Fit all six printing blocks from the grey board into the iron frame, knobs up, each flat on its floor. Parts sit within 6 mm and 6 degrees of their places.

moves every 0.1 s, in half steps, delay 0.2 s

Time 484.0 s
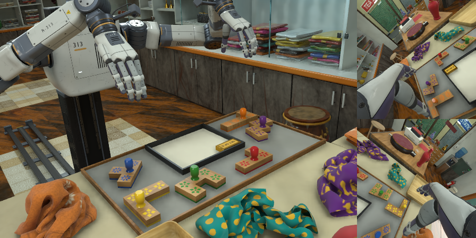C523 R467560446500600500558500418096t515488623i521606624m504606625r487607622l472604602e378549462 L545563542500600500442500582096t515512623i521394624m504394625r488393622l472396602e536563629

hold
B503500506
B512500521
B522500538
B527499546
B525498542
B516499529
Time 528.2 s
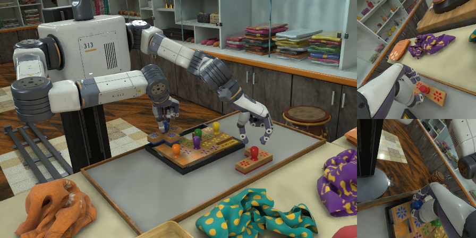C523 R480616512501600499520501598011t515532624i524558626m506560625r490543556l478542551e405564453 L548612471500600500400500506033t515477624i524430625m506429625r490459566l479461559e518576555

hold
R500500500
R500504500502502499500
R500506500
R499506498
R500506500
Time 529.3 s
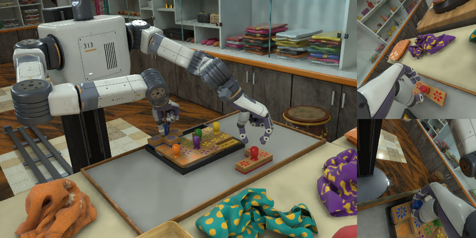C523 R480619512502600499521500598011t515532624i524558626m506559625r490543556l478542551e404566453 L548612471500600500400500506033t515477624i524430625m506429625r490459566l479461559e518576555

hold
hold
hold
hold
R500500500500500504500 L502514499
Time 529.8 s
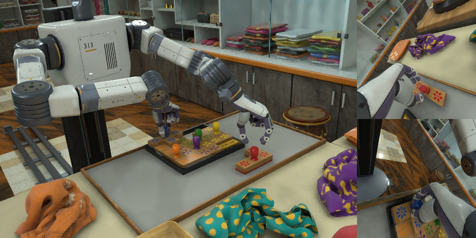C523 R480620512502600499521500598011t515532624i524558626m506559625r490543556l478542551e404567453 L548612471500600500400500506033t515477624i524430625m506429625r490459566l479461559e518576555

R502502499501498506500 L502530499498500501500
R502506499501498506500 L501550502
R503510501501498506500 L501556502t500495500i500505500m500505500
R501512502 L500550500
R500514500t500508498i499496498m500495498 L499534498t500495500i500505500m500505500
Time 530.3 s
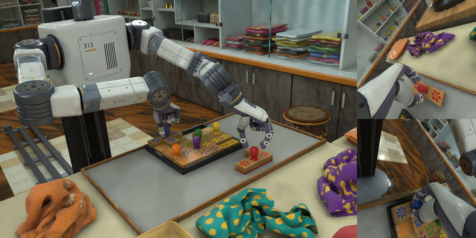C523 R480621512499600500520500598011t515532624i524558626m506559625r490543556l478542551e406567454 L548617471500600500400500506033t515477624i524430625m506429625r490459566l479461559e517579556

R499512498t500503499i500499499m500498499 L498518501t500496500i500505500m500505500
R500508500t500499500i500501500m500501500 Lt500496500i500505500m500505500
Rt500497500i500503500m500503500 L500500500t500496500i500505500m500505500
Rt500495500i500505500m500505500 Lt499500500i500505500m500505500
Rt500490500i500514500m500510500r500498503l501498503 Li499500500m500503500
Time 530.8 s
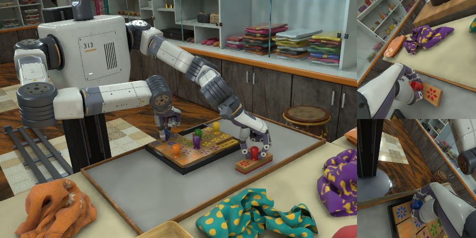C523 R480624512497600500520500598013t515531624i524559625m506560625r490543556l478542551e406569455 L548624471500600500400500507018t516471625i524438625m506438626r490459566l479461559e516582557

R502500499t500490500i500512500r500498506l500499503 Lt500494499i499502499m500502499
R499490498t500491500i500510500r500498506l500498505 Lt501488497i499503499m500502498r500500497l500500498
R499476498t500494500i500502500m500503501r500500502l500499503 Lt501488497i499504499m500503498
R498444497500504500500t500502500i500498500m500501501r500500502e499464494 Li499505498r500500497l501500497
R496416489500510500500t500504500r500500502l500500502 Li499506498m500506498r500500497
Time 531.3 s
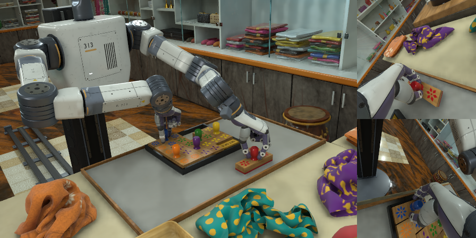C523 R480623512497600500519501598036t515520624i524573625m506570625r490541561l478540555e407568455 L548624471500600500400500506014t515469624i524440625m506440626r490459565l479461559e516582556

R486398471500526500500t500505500m500499500 L500494500l501500498
R474398450500544500500r500500502 L500490500r500500497l500500498
R461410423500566500500r500500502l501500501e392442467 L500478500
R450430404499582498500l501500501e367448472 L498470501r500499497l500500498
R445460395499592498500e354462481 L498466501
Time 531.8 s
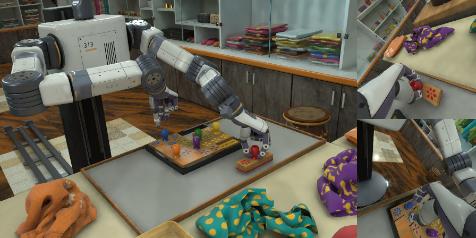C523 R478605507497600500534501594032t515523624i524571625m506571626r490541564l478540558e400558451 L548623471500600499400500506012t515468624i523440625m506440625r490460561l479461555e516582556

R444484392499596498500l500499501e359472495 L500468500t501490497r500499497l500499498
R444498392499598498500e365478505 L500480500t501489497m499506497
R447500394499594498500 L500488500r500499498
R456500410499582498500 Ll500499499
R464498428499566498500
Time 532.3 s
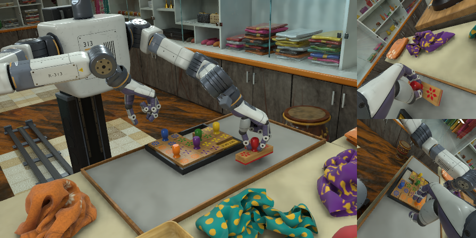C523 R466595482499600501589501546032t515523624i524571625m506570625r490541566l479539560e367549447 L548617471500600499400500507012t515468624i523440625m506440625r490459557l479460552e517579556

R476500454498542501500
R487500473498524501500
hold
hold
hold
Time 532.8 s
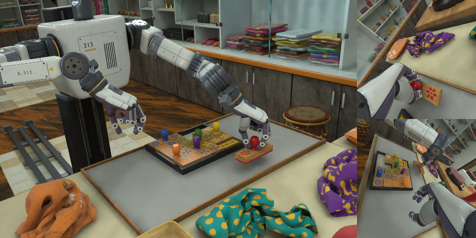C523 R458595467500600500600500500032t515523624i524571625m506570625r490541566l478539560e353548450 L548616471500600499400500507012t515468624i523440625m506441625r490458556l478459551e517579556

L500486500
L500470500500502500500
L497444504500506500500
L494430510500514500500
L485440522500534500500
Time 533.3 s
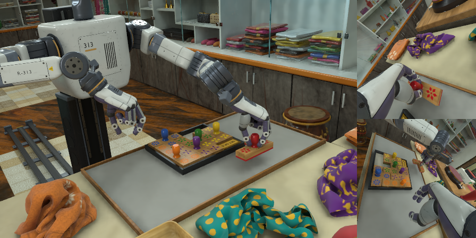C523 R458595466500600500600500499032t515523624i524571625m506570625r490541566l478539560e353548450 L548613471500600499400500507012t515468624i523440625m506441625r490458556l478459551e518578556

L474464535502556499500e549506571
L465488552502578499500e559520600
L457496559502592499500e555522614
L451500564501600502500e548522618
L450500565501602502500e539516614
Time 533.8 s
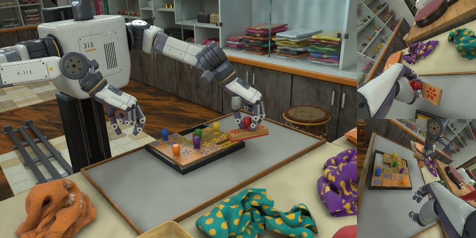C523 R458595466500600500600500499032t515523624i524571625m506570625r490541566l478539560e353548450 L543603479501600500411501546012t516467624i523440625m506441625r490458556l478459551e526577568

L452500566501602502500e530510607
L452500566500602500500e523504597
L452500566500602500500
L451500564500602500500
L453498563498602501500t500489497r499499500l500499500
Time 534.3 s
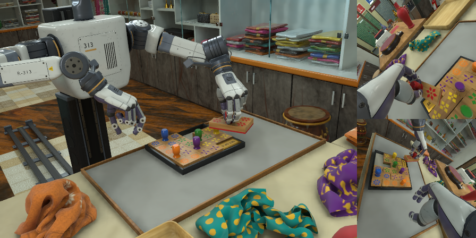C523 R458595467500600500600500499032t515523624i524571625m506570625r490541566l478539560e353548450 L531603494502600500474500597012t516467624i523440625m506441625r490458556l478459551e535580593

L453500563498604501500
L454500565501604502500
L453500563501602502500
L451500564501604502500
L451500564499602503500
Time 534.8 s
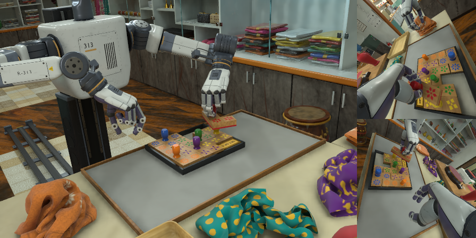C523 R458595467500600500600500499032t515523624i524571625m506570625r490541566l478539560e353548450 L520603510502600499555500584012t515467624i523441625m506441625r490457556l478458551e537580606

L453500563499600503500
L454502561501598502500
L462510551500584500500
L470520540501568502500
L480546525501544502500e494512494
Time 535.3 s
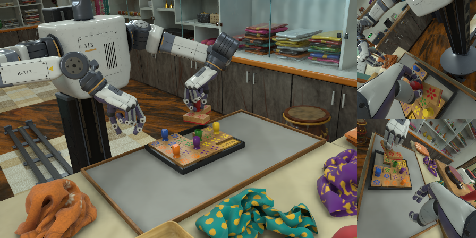C523 R458595467500600500600500499032t515523624i524571625m506570625r490541566l478539560e353548450 L509603524501600497598500518012t515467624i523441625m506441625r490457556l478458551e536581603

L489564513501524502500
L497562506
L499544503
L500522500
L499510498
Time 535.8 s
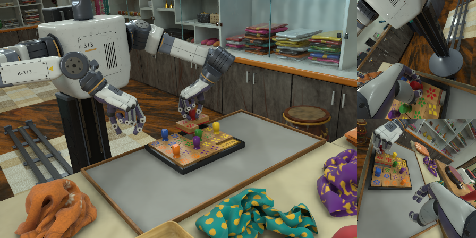C523 R458595467500600500600500499032t515523624i524571625m506570625r490541566l478539560e353548450 L505615529499600497600501491012t515467624i523441625m506441625r490457556l478458551e535585602

hold
L500500500
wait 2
L498500501
L498504501
L498506501501498497500
L500506500t499490497
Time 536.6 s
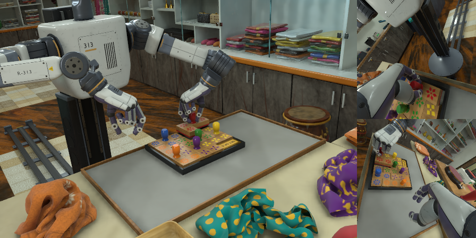C523 R458595467500600500600500499032t515523624i524571625m506570625r490541566l478539560e353548450 L505617529499600497600501491012t515467624i523441625m506441625r490457556l478458551e534586603

L500506500
L500508500
L500510500
L500510500
L500508500
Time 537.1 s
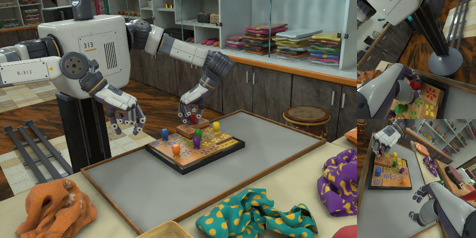C523 R458595467500600500600500499032t515523624i524571625m506570625r490541566l478539560e353548450 L505619529500600497600500492012t514467624i523441625m506440625r490457556l478458551e534587603

hold
hold
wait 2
L501504497499498503500
L501508497
L502516499498496501500
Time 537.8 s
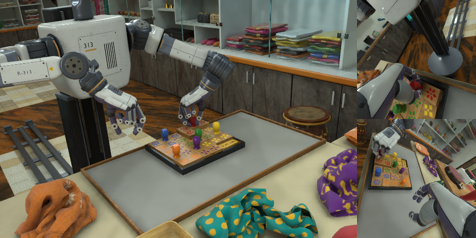C523 R458595467500600500600500499032t515523624i524571625m506570625r490541566l478539560e353548450 L505620529500600497600500492012t514467624i523441625m506440625r490457556l478458551e534587603

L500518500500498500500t500492498i500504499m500504499
L500516500t500497500i500501500m500502500
L500508500t500501500i500499500m500499500
L500504500t500503500i499497500m500497500
Lt500505500i500495500m500495500
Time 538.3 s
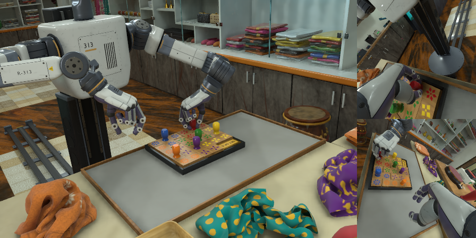C523 R458595467500600500600500499032t515523624i524571625m506570625r490541566l478539560e353548450 L505623529499600497600501493013t514468624i524440625m506440626r490457556l478458551e533589604

Lt500510500i500489500m500490499r500501502l501502503
L500500500t501511500i500489500m500492500r500502506l500501503
L500492500t501510500i500490500m501496500r500501504l501502505
L500478500t501510500m501496500l500501503
L504450503t500510500i500492500m500490500r500500502l500500503
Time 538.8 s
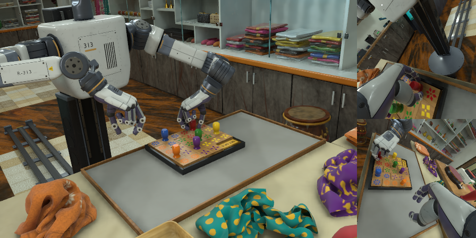C523 R458595467500600500600500499032t515523624i524571625m506570625r490541566l478539560e353548450 L505624529499600497600501493031t514476624i524430625m506430625r490459559l478459553e533589604

L508424507t500506500i500494500l500500502
L524406523t500502500m500494500r500500502
L540400539502500499500r500500502l501500501e525436525
L560398558504500500500r500500502l501500501e529414548
L573400569504500500500r500500502e526406559
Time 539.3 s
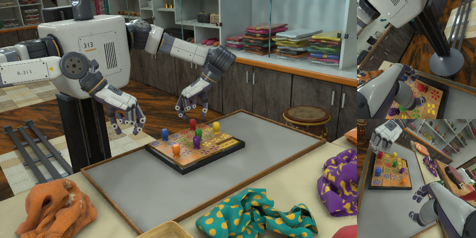C523 R458595466500600500600500499032t515523624i524571625m506570625r490541566l478539560e353548450 L507611531499600497600501493052t515487624i524420625m506420625r490459563l478460558e535584604

L573410569504500500500e517418559
L563428559r500501501l500501501e510432547
L540456539e505454529
L522480519e502472520
L508496507502500499500
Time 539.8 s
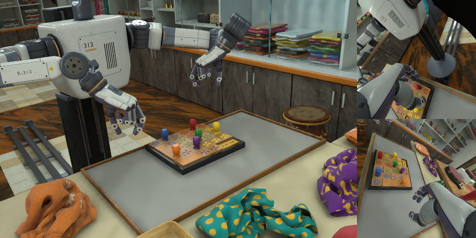C523 R458595467500600500600500499032t515523624i524571625m506570625r490541566l478539560e353548450 L522589545500600499600500493052t515487624i524420625m506420625r490459565l479461559e541565616

hold
hold
hold
hold
hold
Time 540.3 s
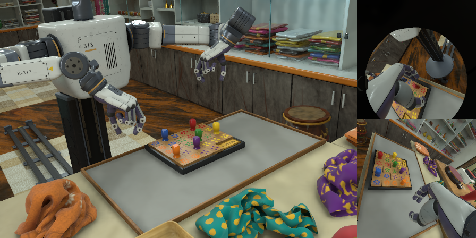C523 R458595467500600500600500499032t515523624i524571625m506570625r490541566l478539560e353548450 L525586548500600500600500494052t515487624i524420625m506420625r490460566l478461560e541561618

hold
hold
hold
hold
hold
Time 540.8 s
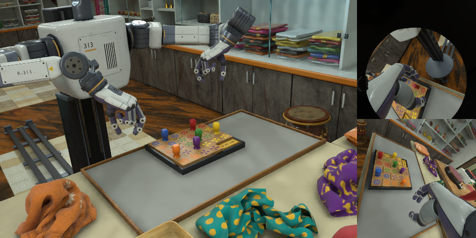C523 R458595467500600500600500499032t515523624i524571625m506570625r490541566l478539560e353548450 L525586548500600500600500494052t515487624i524420625m506420625r490460566l478461560e541562618

done
